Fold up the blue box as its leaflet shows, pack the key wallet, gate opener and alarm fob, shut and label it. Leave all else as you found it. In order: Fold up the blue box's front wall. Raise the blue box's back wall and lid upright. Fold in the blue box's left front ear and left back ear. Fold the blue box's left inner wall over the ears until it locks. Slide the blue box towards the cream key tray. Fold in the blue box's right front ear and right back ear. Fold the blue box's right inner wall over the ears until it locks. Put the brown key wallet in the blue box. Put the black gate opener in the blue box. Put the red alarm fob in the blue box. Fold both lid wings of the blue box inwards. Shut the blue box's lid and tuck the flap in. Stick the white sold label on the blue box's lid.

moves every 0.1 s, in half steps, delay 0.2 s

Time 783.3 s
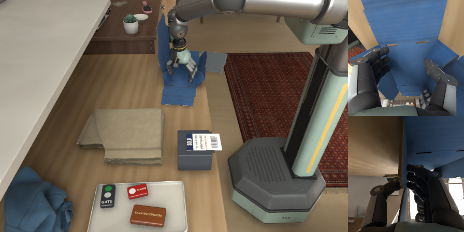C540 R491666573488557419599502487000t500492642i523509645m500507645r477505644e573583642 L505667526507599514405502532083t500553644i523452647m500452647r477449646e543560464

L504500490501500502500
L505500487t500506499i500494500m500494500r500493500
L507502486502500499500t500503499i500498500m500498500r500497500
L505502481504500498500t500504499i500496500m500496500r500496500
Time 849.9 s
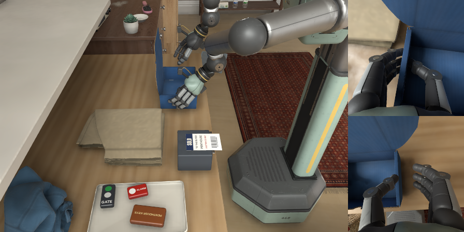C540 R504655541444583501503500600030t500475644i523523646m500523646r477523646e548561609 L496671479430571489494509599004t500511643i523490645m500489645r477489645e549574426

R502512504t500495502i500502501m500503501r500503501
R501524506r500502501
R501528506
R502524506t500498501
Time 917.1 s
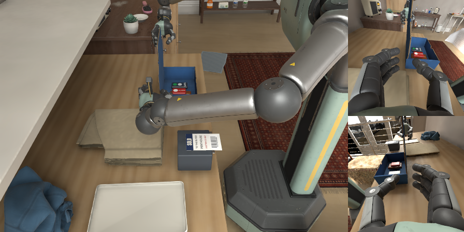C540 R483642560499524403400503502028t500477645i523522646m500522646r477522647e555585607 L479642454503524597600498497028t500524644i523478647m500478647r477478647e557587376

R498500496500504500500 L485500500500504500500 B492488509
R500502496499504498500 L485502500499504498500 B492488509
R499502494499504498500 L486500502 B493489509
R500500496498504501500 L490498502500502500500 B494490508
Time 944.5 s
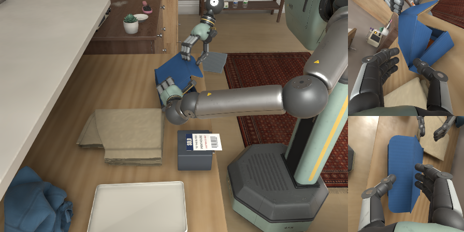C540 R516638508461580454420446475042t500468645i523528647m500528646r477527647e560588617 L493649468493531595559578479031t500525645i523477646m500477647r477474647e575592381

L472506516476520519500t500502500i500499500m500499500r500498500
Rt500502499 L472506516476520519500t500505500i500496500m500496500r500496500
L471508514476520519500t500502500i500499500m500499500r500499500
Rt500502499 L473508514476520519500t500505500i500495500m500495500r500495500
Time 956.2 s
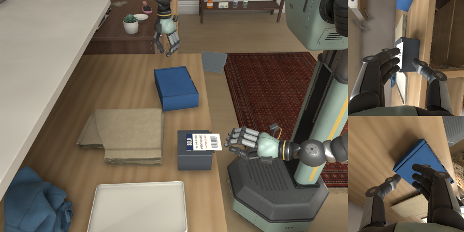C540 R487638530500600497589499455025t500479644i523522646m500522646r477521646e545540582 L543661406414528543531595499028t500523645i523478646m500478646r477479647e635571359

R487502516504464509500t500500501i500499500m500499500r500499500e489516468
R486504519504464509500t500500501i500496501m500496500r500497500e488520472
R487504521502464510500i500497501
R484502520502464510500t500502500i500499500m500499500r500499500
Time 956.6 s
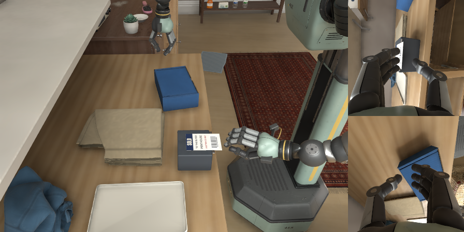C540 R482638533493600499599506485020t500482644i523520646m500519646r477519646e545539583 L543661406414528543531595499028t500523645i523478646m500478646r477479647e636572359

R486504519503464507500t500511496i500496498m500495498r500494498e487514471
R487502516503466507500t500502500i500499500m500499500r500499500e485524476
R494502511502482506500t500506498i500496499m500496499r500496499e486520473
R501502506501494502500t500496502i500501501m500501501r500501501
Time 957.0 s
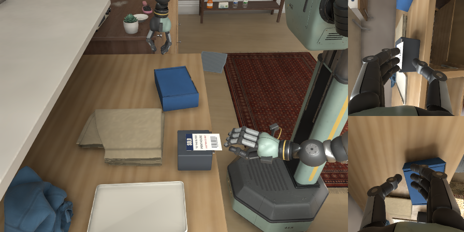C540 R479639537488599498599512510016t500483644i523518646m500517646r477517646e546538585 L543661406414528543531595499028t500523645i523478646m500478646r477479647e635571359

Ri500500501
hold
hold
R504502505
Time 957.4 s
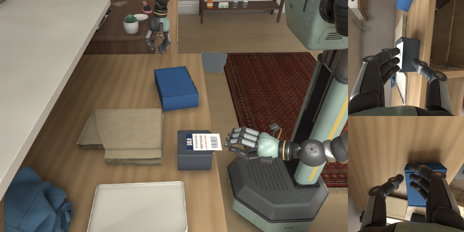C540 R477639537486599498597514518015t500484645i523517647m500516646r477516646e546539586 L543661406414528543531595499028t500523645i523478646m500478646r477479647e635571359

hold
R507502506
hold
hold
L500500504t500499500r500501500e491516499
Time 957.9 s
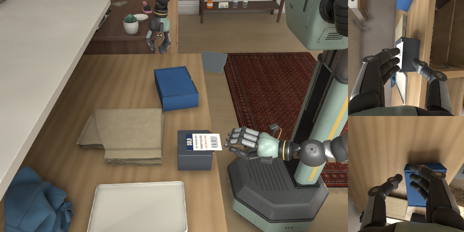C540 R478639538486599498597514518016t500483645i523516647m500516646r477516647e546539586 L543661406414528543531595499028t500523645i523478646m500478646r477479647e635571359

L484500509t500498499e478520499
L466500517t500496499i500502500m500502500r500503499
L457500521500498500500t500497500i500503500m500503500r500503500
L458500520t500496500i500504500m500505500r500505500
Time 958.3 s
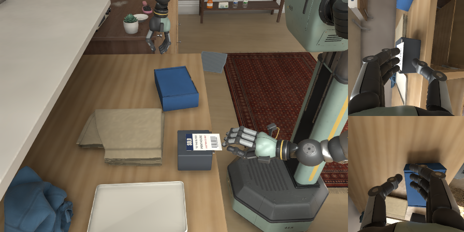C540 R478638537486599498597514518016t500483645i523516647m500516646r477516647e546540587 L539661407414528543531595499026t500522645i523479646m500478646r477480647e634573358

L477500512t500496500i500504500m500505500r500505500
L496500506t500496500i500504500m500505500r500505500
Lt500496500i500504500m500505500r500505500
Lt500496500i500504500m500505500r500505500
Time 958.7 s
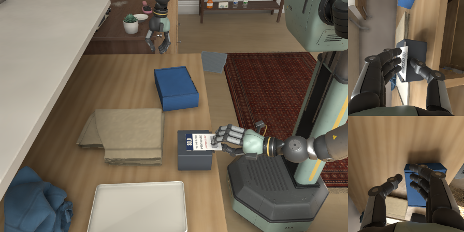C540 R477639538486599498597514518016t500483645i523516647m500516646r477516647e546540587 L533661410414528543531595500018t500518645i523482646m500483646r477484647e629575358

Lt500496500i500504500m500505500r500505500
Lt500496500i500504500m500505500r500501499
Lt500496500i500505500m500505500r500500499
R503502503 Lt500496500i500505500m500505500
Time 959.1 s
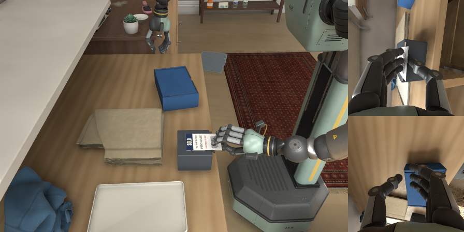C540 R478639538486599498597514518016t500483645i523516647m500516646r477516647e546540587 L533661410414528542531595500008t500514645i523487646m500488647r477488647e629575358

Lt500496500i500505500m500502500
L505498502t500496500i500505500m500500499
L507482501t500496500i500504500m500500499
L508464503t500500499i500500499m500502499
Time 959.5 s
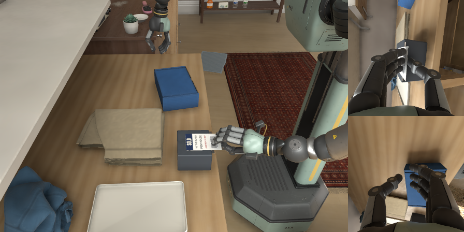C540 R478639537486599498597514518016t500483645i523516647m500516646r477516647e546540586 L533661410414528542531595500001t500510645i523492647m500491647r477487646e629575358

L512456502t500497498i500501499m500504499r500502499e521480498
L514458503e517482499
L508474503r500502500e502492499
hold
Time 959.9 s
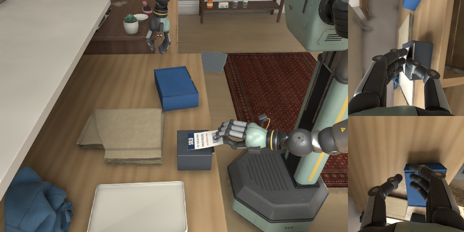C540 R478639537486599498597514518016t500483645i523516647m500516646r477516647e546540587 L534653410414528542531595500000t500508644i523494646m500492646r477488646e636571359

hold
hold
L499478522
L494458542501502502500
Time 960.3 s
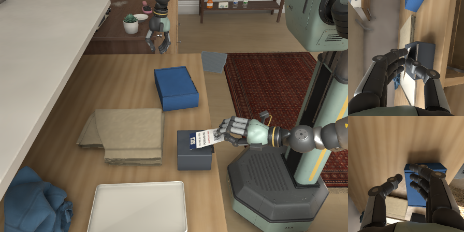C540 R477639537486599498597514518016t500483645i523516647m500516646r477516647e546540586 L534651410414528542531595500000t500508644i523494646m500493646r477489646e638569359

L491452550
L488456549
L485462556502500499500
L482474564502498499500
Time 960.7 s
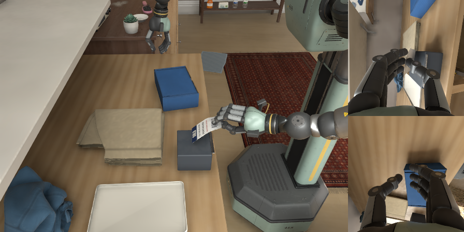C540 R478639537486599498597514518016t500483645i523516647m500516646r477516647e546540587 L532642418414527543530595500000t500508644i523495646m500493646r477489646e640567359

L478488577500496500500
L478498586500496500500
L477502588500494500500
L474502592500494500500
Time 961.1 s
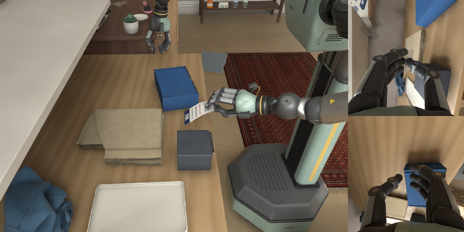C540 R478639537486599498597514518016t500483645i523516647m500516646r477516647e546540586 L526638434413528541531595501000t500508644i523495646m500493646r477489646e629573358

L475504593499494498500
L476504593499494498500
L477504590500494500500e399554539
L478502592498494501500e399552548
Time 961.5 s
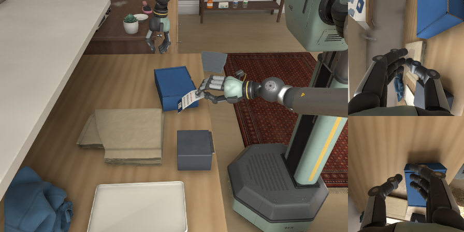C540 R477639537486599498597514518016t500483645i523516647m500516646r477516647e546540586 L520638453412529537532595503000t500508644i523495646m500493646r477489646e608586363

L478502592498494501500e409552556
L481502593500494500500e418552563
L482502595500494500500e425548569
L481502593500494500500e433542572
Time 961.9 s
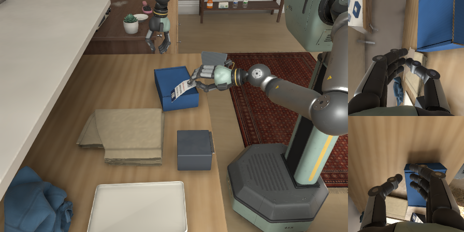C540 R477639537486599498597514518016t500483645i523516647m500516646r477516647e546540586 L514639472411530533533594504000t500508644i523495646m500493646r477489646e586601377

L480500596500494500500e440538578
L480498596500494500500e445534580
L482500595500494500500e451526579
L483500592501494502500e459520578
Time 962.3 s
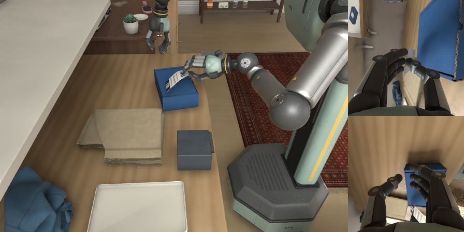C540 R478639537486599498597514518016t500483645i523516647m500516646r477516647e546540586 L507639492410531529534594505000t500508644i523495646m500493646r477489646e571614398

L481498593498494501500e466514579
L484498585498494501500e474510567
L495498554500496500500e489504531
Lm500503499
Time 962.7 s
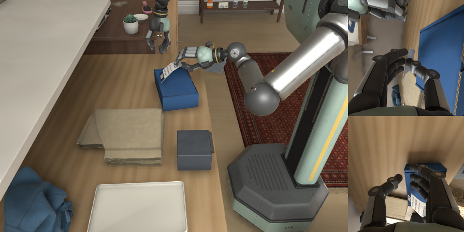C540 R478639537486599498597514518016t500483645i523516647m500516646r477516647e546540586 L501639510408531525534594506000t500508644i523495646m500493646r477489646e562618420

hold
hold
L520514507502500495500
R504504500 L528530510502500490500
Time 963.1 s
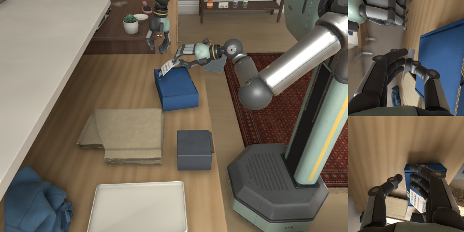C540 R478639537486599498597514518016t500483645i523516647m500516646r477516647e546540586 L501640512408531525534594507000t500508644i523495646m500493646r477489646e561619423

R510510472 L531536511502500488500
R515516439 L530534509502500488500
R518518420 L527532506502500488500e526512463
R518520419 L524530505502500490500e527512462
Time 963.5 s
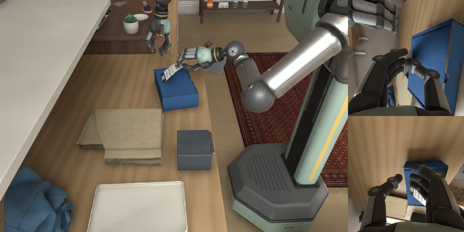C540 R479640531486599498597514518016t500483645i523516647m500516646r477516647e545541582 L505647513411539526542590508000t500508644i523495646m500493646r477489646e564622422

R517520423 L521528508502500490500t500498500e531518465
R518522429500498500500 L522526510502500490500
R516534450 L517514508
R514546472 L513504505t500498499i500501500
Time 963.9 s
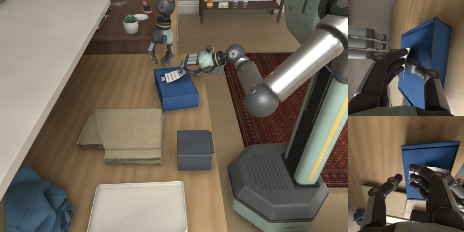C540 R481644514486599498597514519016t500483645i523516647m500516646r477516647e542543572 L507653513414545526548587509000t500508644i523495646m500493646r477489646e565623420

R510552493 Lm500504499
R508552503
R507544506
R506532504
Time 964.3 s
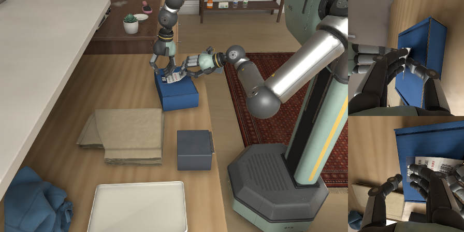C540 R483655508487599498597514519016t500483645i523516647m500516646r477516647e540551566 L508655513415546526550586510000t500508644i523495646m500493646r477489646e567624419

R504518505
hold
Rr500502501 Lt500497499
hold
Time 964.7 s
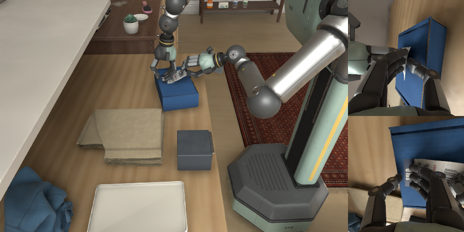C540 R484657508486599498597514519014t500483645i523515646m500515646r477514646e540553565 L508655513415546526549586510000t500509644i523495646m500493647r477489646e567624419

Rm500502501r500503501
Rr500503502
Ri500502501m500502502r500504502 L507498506r500501500
Rm500503502 L506498504
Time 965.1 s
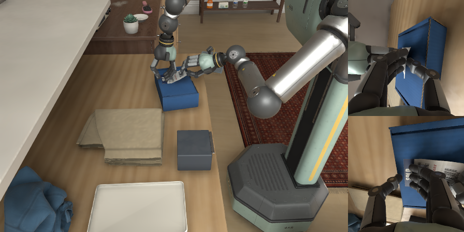C540 R484658508487599498597514519014t500483645i523515646m500515646r477514646e540553565 L508655513415546526549586510000t500508644i523495646m500493647r477489646e567624419

hold
Ri500502502r500505502
hold
hold
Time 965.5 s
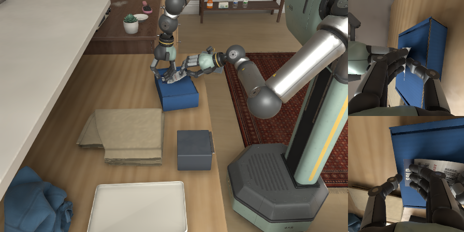C540 R484657508487599498597514519015t500483645i523515646m500515646r477514646e540553565 L508654513415546527549586510000t500508644i523495646m500493647r477490646e567624419

Ri500502502m500504502r500505502 Lt500499499m500502499
L507498506t500499500m500501500
Ri500503501r500506502 L507496506t500501500i500499500m500499500r500499500
R504514505
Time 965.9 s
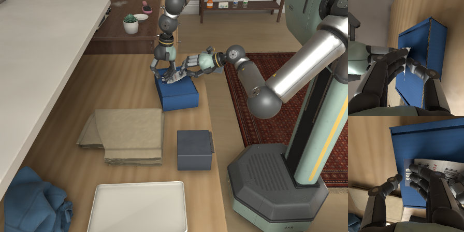C540 R483657508487599498597514519015t500483645i523516647m500515646r477515646e540553565 L508654513415546526549586510000t500508644i523495646m500493647r477490646e567624419

Ri500503501 L509496505
Rr500506502 L509496505
L509496505t500503500i500497500m500497500r500497500
L509496505t500508500i500491500m500492500r500493500
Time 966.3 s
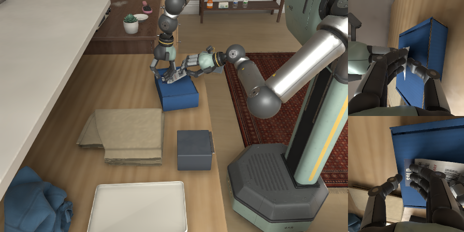C540 R483657508487599498597514519015t500483645i523516647m500516646r477515646e540553565 L508654513415546526549586510000t500509645i523495646m500492647r477490646e567624419

Lt500510500i500491501
Lt500509500i500492501
Rm500504502 Lt500507500r500499501
L509498507
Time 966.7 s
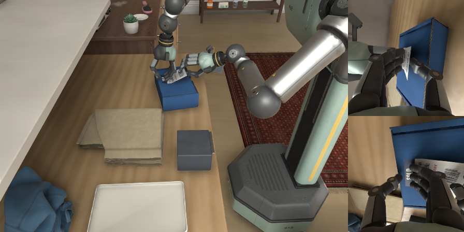C540 R483657508486599498597514519015t500483645i523516647m500516646r477516646e540552565 L508653513415546526549586510015t500518645i523486646m500485647r477483646e566624419

hold
Rr500506502 L511498506r500501500
L516500506t500499500
L521500508t500498499
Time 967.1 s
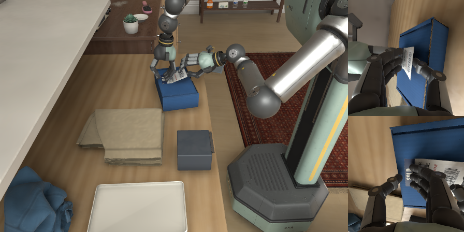C540 R483657508486599498597514519016t500483645i523516647m500516647r477516646e540552565 L508653513415546526549586510020t500522645i523484647m500484647r477484647e566624419

Ri500501501 L524498510t500497499
L525498509t500496499
Rr500505502 L528496510t500495499
L531496511
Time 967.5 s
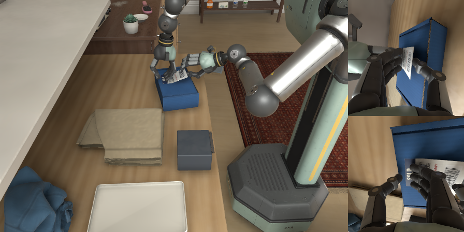C540 R483657508487599498597513519017t500483645i523517647m500517647r477517647e540552565 L509654513415545526549587510020t500521645i523484647m500484647r477484647e565624421

Ri500500501m500501501 L531496511t500496499
L530496509t500498499i500499500m500499500r500499500
Ri500500501r500503502 L534498507t500501500
Rm500502501r500503502 L538494497t500503500i500497500m500497500r500498500e522516484
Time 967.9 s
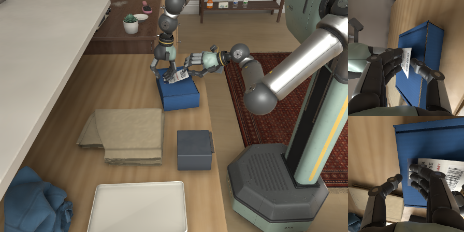C540 R484657508487599497597514519016t500483645i523516647m500516647r477518647e540552565 L513653514415545527549586510016t500518645i523484647m500484647r477484647e565624424

Ri500502500m500502501r500503502 L537488469m500498500e547528447
L530482444m500498500r500498500e559522414
L529478431t500502500i500498500m500498500r500498500e561510398
Rr500503502 L524478440e555498405
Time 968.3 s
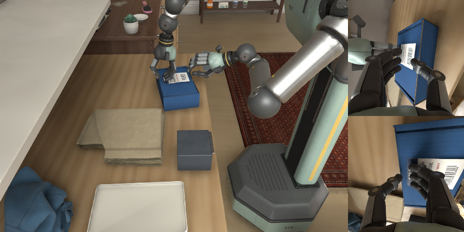C540 R484657508487599497597514519015t500483645i523515647m500516647r477517647e540552565 L518652509415546527550586510020t500520645i523482647m500482647r477482647e569628423

L517486473e531490435
L513492499
L508496509
Ri500502501m500503501
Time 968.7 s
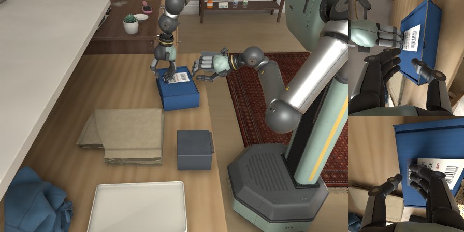C540 R484657508487599497597514519015t500483645i523516647m500515647r477516647e540553565 L521649498415546527550586510023t500521645i523480647m500480647r477480647e580632411

hold
hold
R506500508 L506486482501508502500e496430408
R506484508m500504501 L504478457501514502500e507386347
R516476506501502502500i500501500m500501500r500503501 L505478439500516500500e533368334
